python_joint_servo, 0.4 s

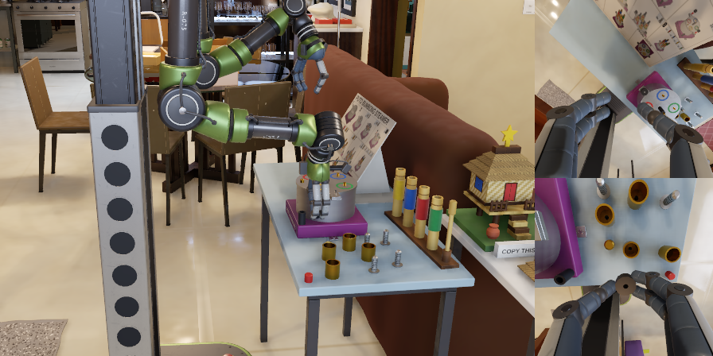R joints -6 -12 95 38 -86 85, 371 -130 887, 0 -4 -100, 11 -99 4, 18, tips 0 -18 145, 12 18 146, -12 17 146. L joints 21 -7 130 37 -103 128, 410 278 1121, 0 0 -100, 69 -72 0, 36, tips 0 27 145, 12 -26 147, -12 -26 147. Torso joints 821. Base. Camera 103 -1559 1501, 9 94 -34, 100 -9 1
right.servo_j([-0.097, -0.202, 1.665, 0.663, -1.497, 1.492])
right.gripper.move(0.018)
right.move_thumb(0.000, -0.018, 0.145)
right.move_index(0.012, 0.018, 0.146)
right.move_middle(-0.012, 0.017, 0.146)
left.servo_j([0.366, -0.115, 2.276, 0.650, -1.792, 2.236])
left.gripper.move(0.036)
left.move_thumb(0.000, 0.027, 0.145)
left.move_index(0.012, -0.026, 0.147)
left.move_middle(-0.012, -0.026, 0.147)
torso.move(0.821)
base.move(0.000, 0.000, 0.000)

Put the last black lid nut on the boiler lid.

right.servo_j([-0.288, 0.020, 1.625, 0.647, -1.826, 1.380])
right.gripper.move(0.003)
right.move_thumb(0.000, -0.004, 0.140)
right.move_index(0.012, 0.007, 0.143)
right.move_middle(-0.012, 0.007, 0.142)
left.servo_j([0.367, -0.116, 2.278, 0.650, -1.792, 2.235])
left.move_index(0.012, -0.026, 0.146)
left.move_middle(-0.012, -0.027, 0.146)
